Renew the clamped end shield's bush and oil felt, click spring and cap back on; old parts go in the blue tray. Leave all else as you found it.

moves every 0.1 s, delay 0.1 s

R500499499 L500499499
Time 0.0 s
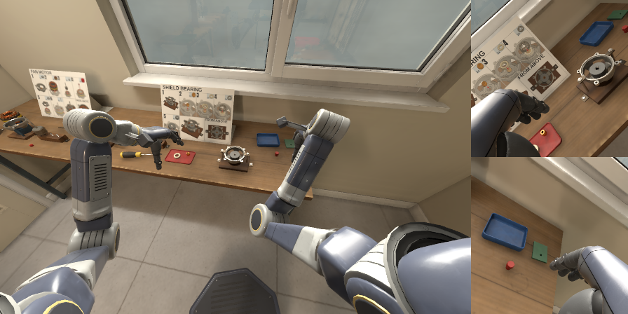C548 R557607359496600508531494595096t515488623i521606624m504606625r487607622l472604602e524617292 L442601346508600503459506409096t515512623i521394624m504394625r487393622l472396602e410612278

Rm500498500
Ri498500500m500481499r500489501l500498501
R501500499i496500500m500456485r500458494l502476507
Ri495500500m502444462r502436467l506446496
Rm502458456r503448447l507438468
Ri498500500m502481468r502475456l504461454
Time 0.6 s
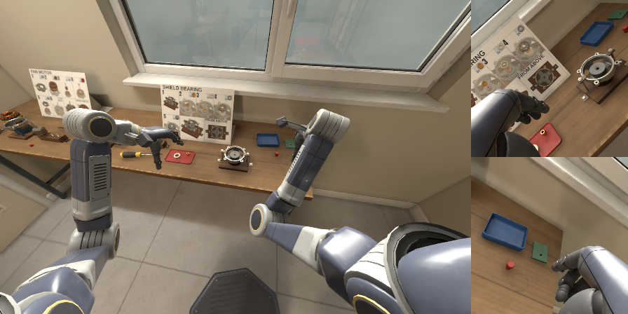C548 R557607359496600507531494595076t515488623i517605624m505553600r488551604l476564606e524617292 L442600346508600503459506409096t515512623i521394624m504394625r487393622l472396602e410612278

Rl502488462
Rm500499493 L501500499
Rt500501500i499499500m500500495r500501495l501500494
R499500501501501501500t500509501i499491501l500500498 L496496498503498500500
R497501505501504503500t500512501i500489501l500500499 L489489497507494500500
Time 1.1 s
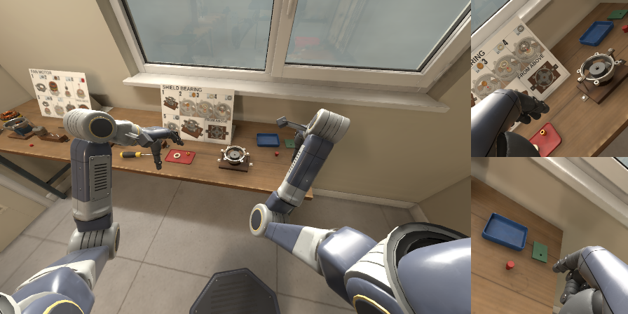C548 R557607359496600508531494595070t515489623i515604624m506544575r490540568l479539560e524617292 L442600346508600503460506409096t515512623i521394624m504394625r487393622l472396602e410612278

R496504507501506505500t500515501i500485501 L484485496510491499500
R497509506502507506500t500513500i500487500 L481485495512490499500
R498514505502507506500t500513500i500487500 L478486494512489499500
R498515504502507506500t500504500i500498500 L478487493512489499500
R499515503502507506500t500516499i501487499m500500498r500500498l500500499 L478489492512489500500
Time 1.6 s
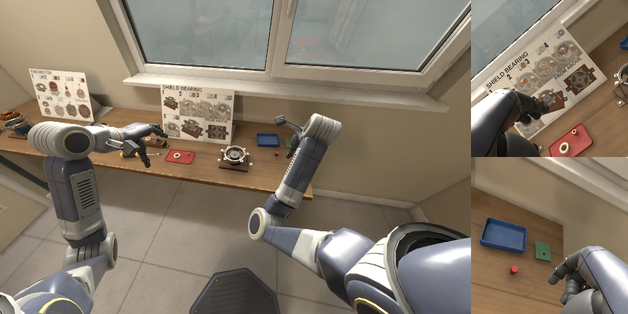C548 R554611363487599511543495590039t515509624i515583625m506544574r490540567l479539560e523618290 L432593345508596525477526406096t515512623i521394624m504394625r487393622l472396602e410616272

R499515502501508506500t500503500i500496500m501500500r500500499l501500500 L477491491512489500500
R499515502501508506500t500503500 L477494489512489499500
R500516502502507506500t500498500m500500501l500500501 L477496487511489499500
R500514502502506506500 L479499486511490500500
R500512501501506505500 L482501486510491500500
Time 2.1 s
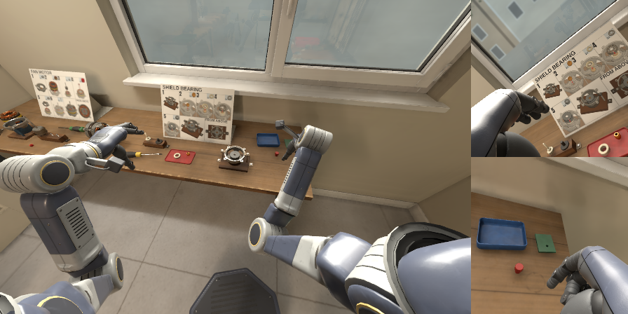C548 R553620365477596517555499583031t515515624i515578625m506544574r490540566l479539560e523622284 L418589340501588547497547412096t515512623i521394624m504394625r487393622l472396602e414624260

R500507500501504503500 L487501490507494500500
hold
R500500499 L500500499
hold
hold
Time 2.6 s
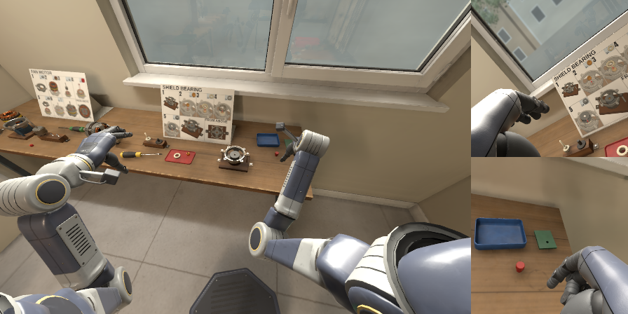C548 R553623365475595519559500581031t515515624i515578625m506544574r490540566l478539560e523624281 L413589337498584555503555416096t515512623i521394624m504394625r487393622l472396602e420629253

R501499499
hold
R501499499 L502499498
R501499498
L501499499
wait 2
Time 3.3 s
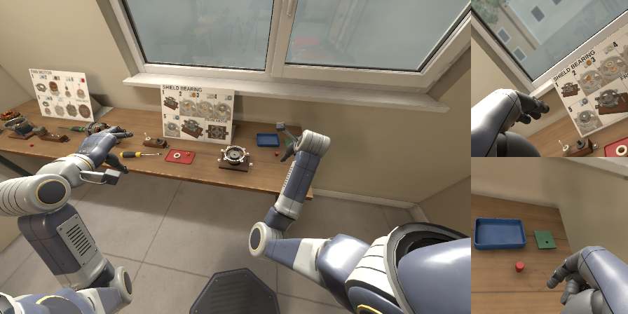C548 R553623365475595519559500581031t515515624i515578625m506544574r490540566l478539560e523624281 L414589337498584554503554416096t515512623i521394624m504394625r487393622l472396602e420629253

B501501501
B506509509
B514522521
B521534532
B525541539
